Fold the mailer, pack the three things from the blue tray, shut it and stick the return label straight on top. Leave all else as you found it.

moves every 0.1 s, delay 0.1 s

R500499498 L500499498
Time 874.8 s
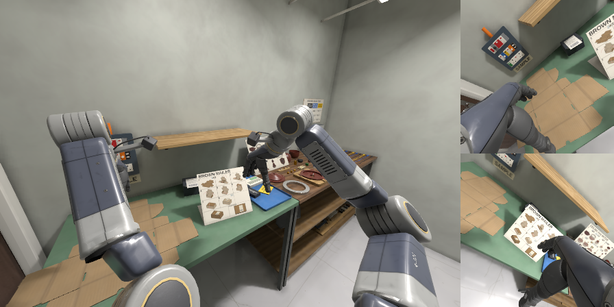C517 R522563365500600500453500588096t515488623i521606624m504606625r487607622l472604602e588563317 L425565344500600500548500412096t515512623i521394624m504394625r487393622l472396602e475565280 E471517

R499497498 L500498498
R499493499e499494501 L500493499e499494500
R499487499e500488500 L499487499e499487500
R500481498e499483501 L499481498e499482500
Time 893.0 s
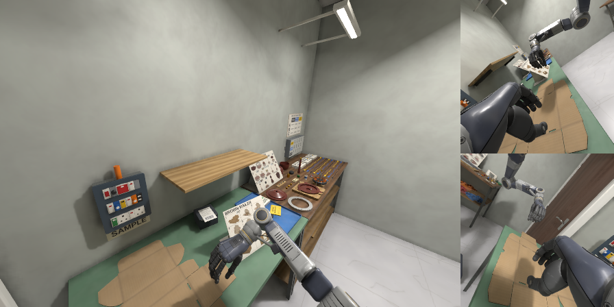C517 R494641342464591478422458453030t515524624i521570625m504569625r488570622l472572609e570625307 L430642287527591533443542430030t515475624i521431625m504430625r488430622l472428609e405627180 E471517

E503503
E521519
E551545
E580570
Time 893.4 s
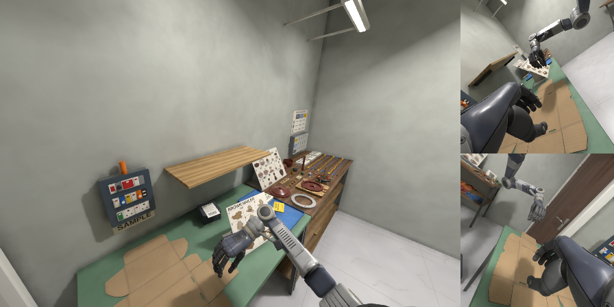C520 R499640342463591480420458457030t515524624i521570625m504569625r488570622l472572609e573624304 L433641290528591532440542432030t515475624i521431625m504430625r488430622l472428609e403627184 E474520

E596584
E590579
E564556
hold
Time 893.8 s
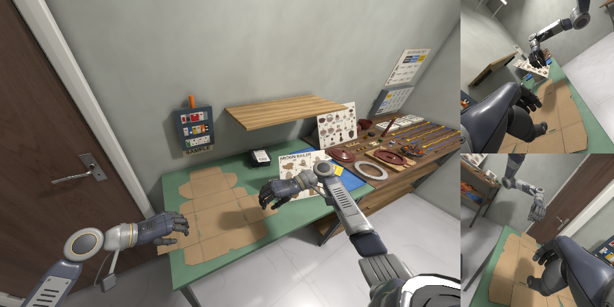C537 R538633337459591493410458486030t515524624i521570625m504569625r488570622l472572609e595617276 L458633309537591521421542456030t515475624i521431625m504430625r488430622l472428609e395619219 E493537

hold
hold
hold
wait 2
R500519499 L499518499
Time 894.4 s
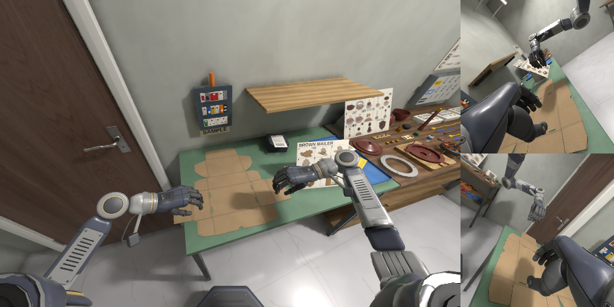C543 R551631332458591498409458497030t515524624i521570625m504569625r488570622l472572609e600615265 L468631314539591516416542466030t515475624i521431625m504430625r488430622l472428609e395617233 E500543

R500538500 L498537498
R499544500500499501500 L499544497500499500500
R500543500e492507498 L499543497e506503490
R500541499e494506498 L499540498500500500500e493494498
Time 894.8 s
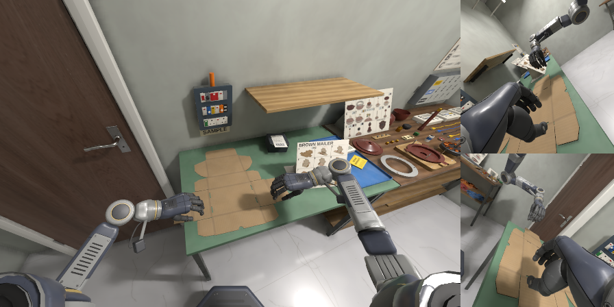C543 R551641333458591498409458497031t515524624i521570625m504569625r488570622l472572609e597618264 L467641314539591516416542466030t515475624i521431625m504430625r488430622l472428609e400621228 E500543

R500536499e494505499 L499536499e488491504
R499525499 L499525499e491493505
R500514499 L499514499e494495504
R501509499 L500509499e496496503
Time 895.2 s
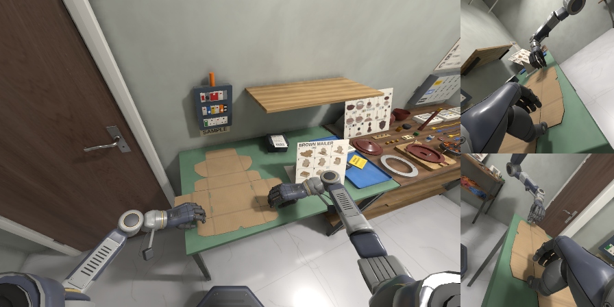C543 R550659332457590498410457496031t515524624i521570625m504569625r488570622l472572609e594620263 L467659314539591516416542465030t515475624i521431625m504430625r488430622l472428609e397618228 E500543

R500508499 L501507499e497497503
L500504499e498499502
Le499500501
R500500499 Lt500501500
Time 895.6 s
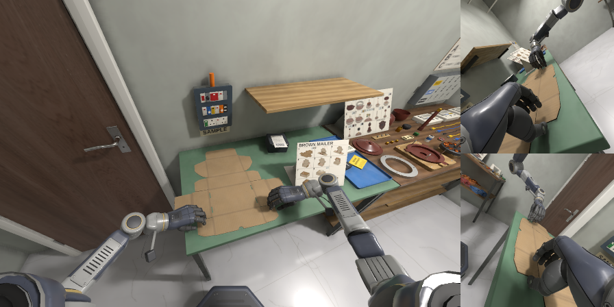C543 R550663333458591498410457496030t515525624i521570625m504569625r488570622l472572609e593621263 L467663314539591516416542465029t515475624i521431625m504430625r488430622l472428609e395617229 E500543

L500500499
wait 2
R500501499 L500501499t500502500
R500502499 L500502500
hold
Rt500498501 Lt500503501
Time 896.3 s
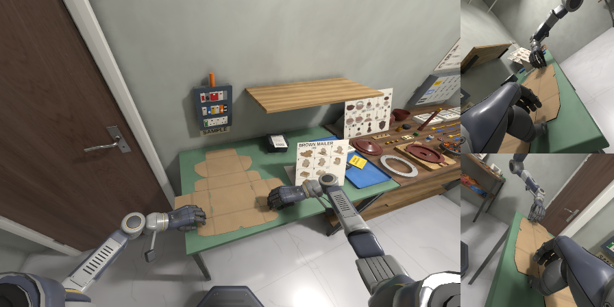C543 R551663333458591498409458496029t515526624i521570625m504569625r488570622l472572609e594621264 L467663314539591516416542465029t515474624i521431625m504430625r488430622l472428609e395617229 E500543

hold
Rt500497501
R498502499 L501502499t499504501
R495502499t500496500 L504502500
R492501498 L507502501
R491501497t500496500 L509502501
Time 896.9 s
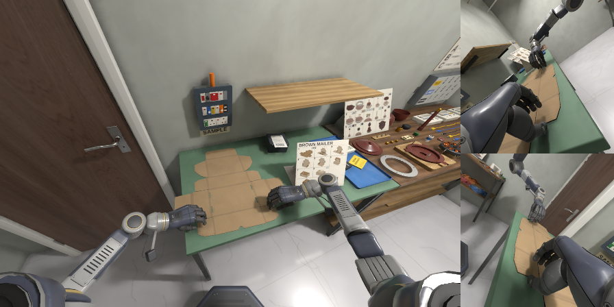C543 R550663333458591498409458496029t515526624i521570625m504569625r488570622l472572609e593621264 L467663314539591516416542465029t515475624i521431625m504430625r488430622l472428609e395617230 E500543

R491501496 L507502501
R491502491500503500500 L500502501500503500500t500504500
R488503483500506500500t501499501 L491502502500506500500
R482504472500510501500 L481502503500510500500t500503500
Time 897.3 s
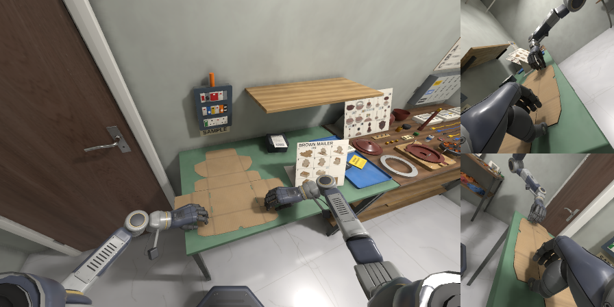C543 R547662330459591500409459499033t511522624i521570625m504569625r488570622l472572609e592623261 L468663315539591515415542468031t515476624i521431625m504430625r488430622l472428609e395617232 E500543

R478503466499512501500t505501501 L476502504500513499500
R479502471499511501500t506499501e465522457 L479502504500511499500
R483502480499508501500t506499501 L486502503500508499500
R490503489t506500501 L493502502500505500500t501501501
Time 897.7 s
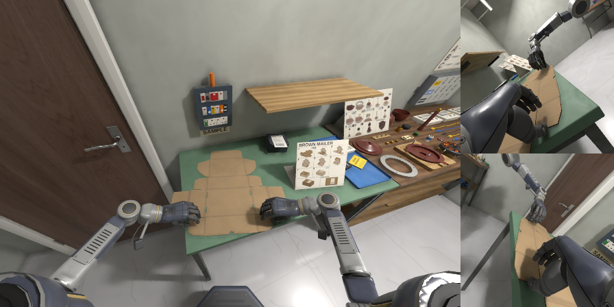C543 R539662319459591507410458513032t513523625i521570625m504569625r488570622l472572609e581633243 L460662317541591509411542481031t515477624i521431625m504430625r488430622l472428609e393616238 E500543

R495503495
Rt506502500
R497503498500500501500
Rt507502500
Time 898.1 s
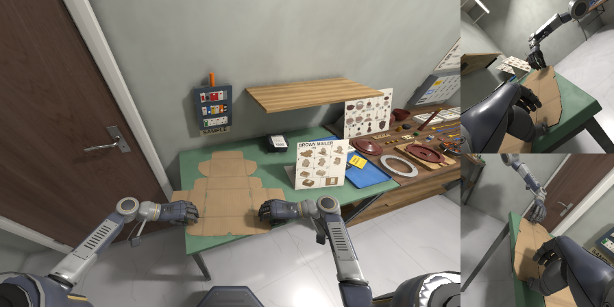C543 R538662318459591508410458515032t513523625i521570625m504569625r488570622l472572609e576634239 L458662317541591507411542484031t516476625i521431625m504430625r488430622l472428609e392615240 E500543

Rt507502500
Rt507503500 Lt499501501
R497503500499498501500 L504503498500499499500
R496503502499497501500t507503500 L506502498500498499500t499501500
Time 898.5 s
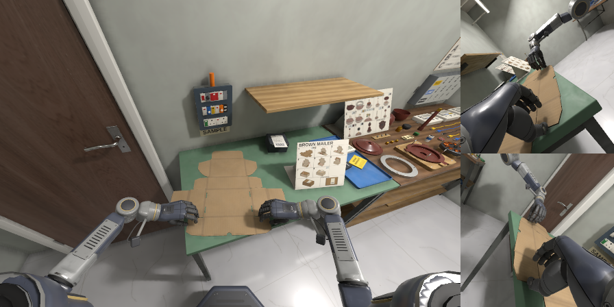C543 R538662318459591508410458515032t514523625i521570625m504569625r488570622l472572609e575635239 L458662317541591507411542484031t516476625i521431625m504430625r488430622l472428609e392615240 E500543

R495503501t507504499 L506503498
R495502500t505505499 L505503499
R496498499 L503499499500500499500t501497500e499499500
R496493499t504507499 L503494499t502496500e497497500
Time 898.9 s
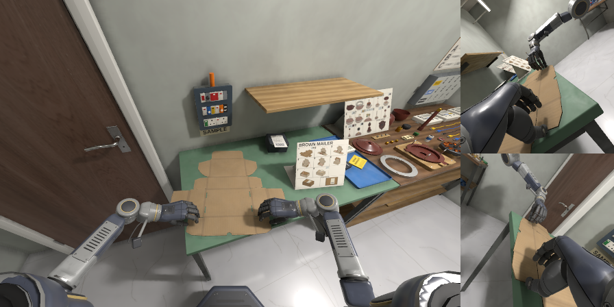C543 R538662319459591507410459513034t517521625i521570625m504569625r488570622l472572609e578634241 L459662317541591508411542482034t513480625i521431625m504430625r488430622l472428609e393615239 E500543

R496488499t502508499 L504489499t502494500
R496485498t500509499 L505485498t503492499
R494484498t499510499 L506483498t503490498
R492484498t499511498 L509482499t504488498
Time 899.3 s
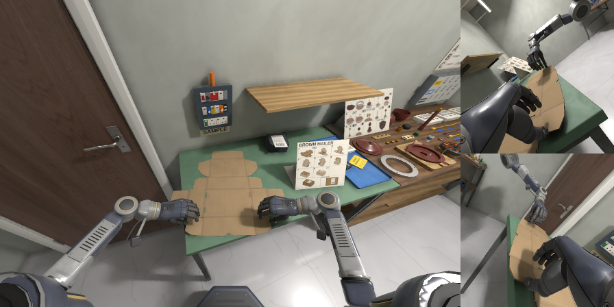C543 R537657318459591506410459514034t518520625i521570625m504569625r488570622l472572609e579633241 L460657316541591508411542482037t513483625i521431625m504430625r488430622l472428609e391614239 E500543

R487483498t499511498 L514482499t504487498
R482482498t499512498 L519483499t503486498
R477485499 L524485499t503485498e498498510
R476489499t499512498 L527488499t504484497e499499511
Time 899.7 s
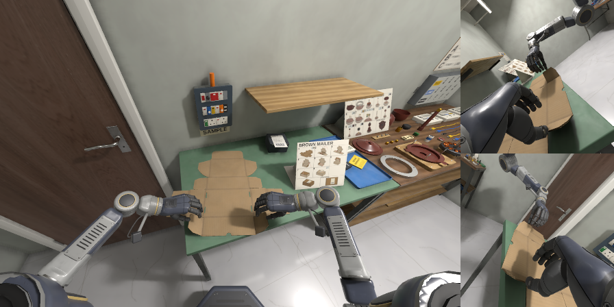C543 R532649319459591506410459514032t517523625i521570625m504569625r488570622l472572609e579633242 L465649317540591509411541482036t514481625i521431625m504430625r488430622l472428609e390612241 E500543

R484490500 L519490499
R498489500t498503499 L503490500
R518496499t499495501e508496498 L482496499t499505501
R533509499t499492501e509496495 L468509496t498509502
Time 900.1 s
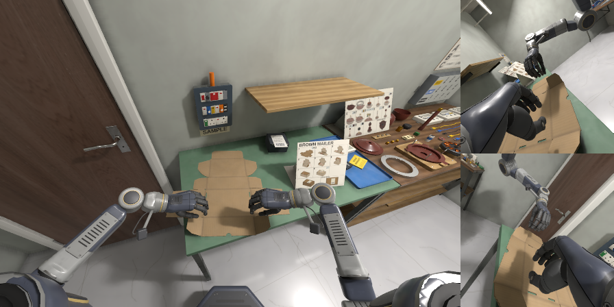C543 R528644318459591506410458513022t516533623i521570625m504569625r488570622l472572609e579633243 L469644316541591508411542482021t518466622i521431625m504430625r488430622l472428609e388610243 E500543

R532525499e503499494 L469525497
R522534500t500495501e497501495 L479534499
R502526500e493502497 L498527500
R484511499e491503498 L516512500
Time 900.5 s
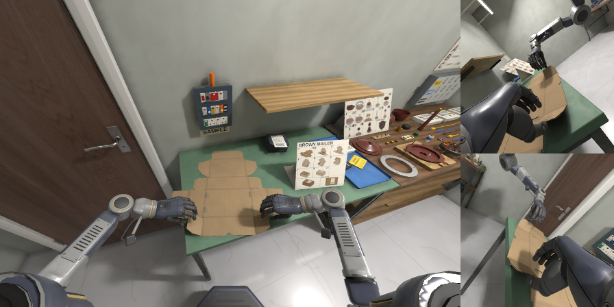C543 R539656319458590506411457514030t515525624i521570625m504569625r488570622l472572609e580633241 L458656316542590508411543482029t516475624i521431625m504430625r488430622l472428609e390612238 E500543

R477495498 L524494499t499501500
R476483498 L524482499
R475483498 L525482500
R473489498 L527489500e500499513
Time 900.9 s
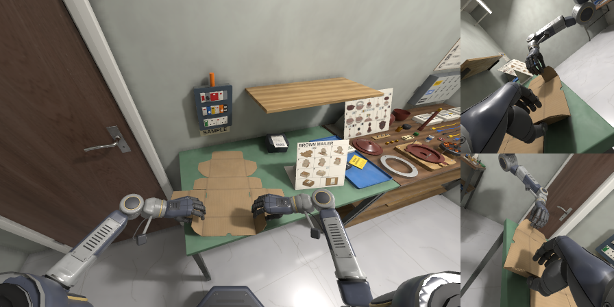C543 R529653318458591506410458513031t515523625i521570625m504569625r488570622l472572609e577634241 L468653316541591508411542482031t515477624i521431625m504430625r488430622l472428609e391614241 E500543

R473496498t500502500 L527496500e502502513
R474502498 L526502500t501498500e505505512
R478509498 L524509500e508507510
R482513499 L519513499t501497500
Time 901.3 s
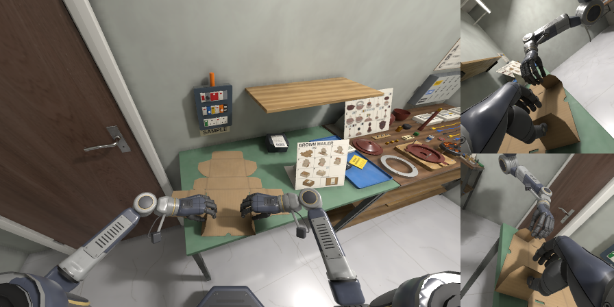C543 R519651318459591506410458513031t515523625i521570625m504569625r488570622l472572609e574635242 L478651317541591508411542482032t515478624i521431625m504430625r488430622l472428609e392614246 E500543

R487516499t501502499 L513516499
R492516499 L508516499
R497514499 L504514499t500498500
R500511499t500499500 L501510499t500499500
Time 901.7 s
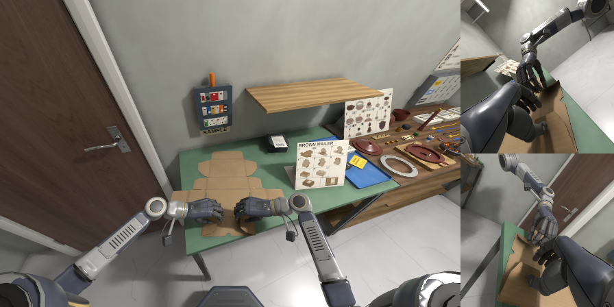C543 R513659318458591506410458513028t515527624i521570625m504569625r488570622l472572609e570636241 L484659317542591508411542482029t515474624i521431625m504430625r488430622l472428609e396618248 E500543

R501506499t500498500 L500506500
Rt500497501 Lt500502500
Lt500503501
R501498500t500496501 L500499499
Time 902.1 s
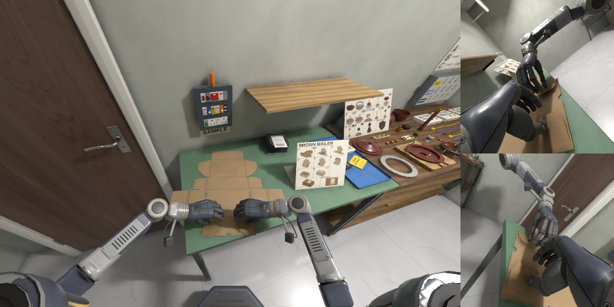C543 R513661318458591506410458513028t515527624i521570625m504569625r488570622l472572609e569636240 L484661317542591508411542482027t516472624i521431625m504430625r488430622l472428609e397619248 E500543

R503488500 L497489499t499504501
R507477499e512498504 L493477499t499504501
R514472499t499498500e516496505 L487471499t499503500
R520471499e518495506 L481471498
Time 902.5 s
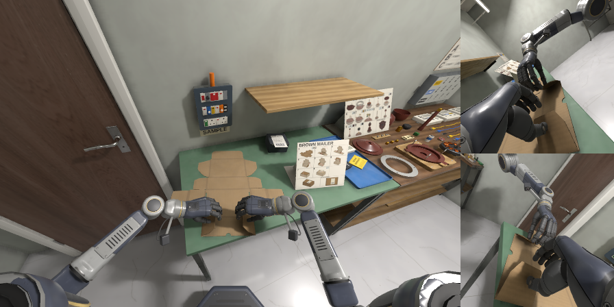C543 R515654318458591506410458513032t515523624i521570625m504569625r488570622l472572609e571636241 L482654317541591508411542482031t515476625i521431625m504430625r488430622l472428609e395617247 E500543

R523468500t500501500 L477469499t500500499e485484495
R525468502 L476468501500500500500t500499500e485483497
R527479517500502500500 L472478515500498500500e491488505
R528492533500504500500t500501500 L470492531500496500500t500499500e496493514
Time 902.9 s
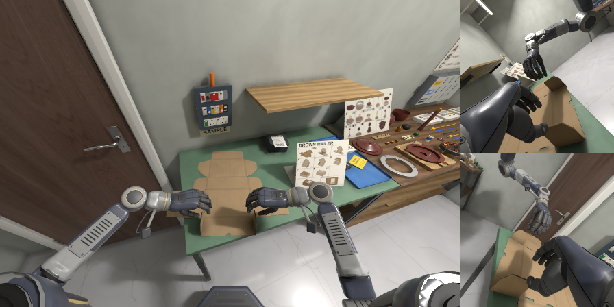C543 R525641319458591507410458514031t515524624i521570625m504569625r488570622l472572609e580633244 L472641318541591509411542482031t515477625i521431625m504430625r488430622l472428609e389610246 E500543

R527500543500504500500 L472500541500496500500e500495523
R523504545500504501500 L475504544500496500500e502496527
R516509546500505501500 L481509545500495500500e505497531
R510513546501505500500 L487512546500495500500e509498534
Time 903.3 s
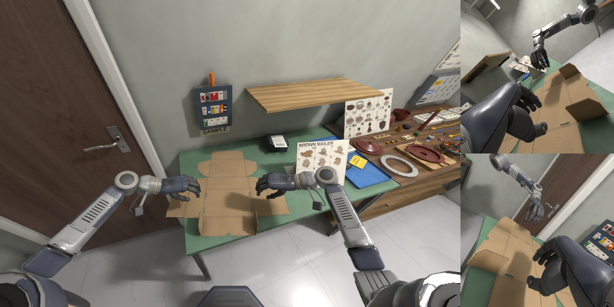C543 R536642338458590509412457519031t515524624i521570625m504569625r488570622l472572609e590625257 L460642336541591511413542476030t515476624i521431625m504430625r488430622l472428609e388608254 E500543

R507514547501505499500 L491514546500495500500e512498536
R506515547501505500500 L492516546501495500500e515497536
R506517547501505500500 L491517547501495501500e518496537
R506520544501505499500 L492518544501496501500e521496536
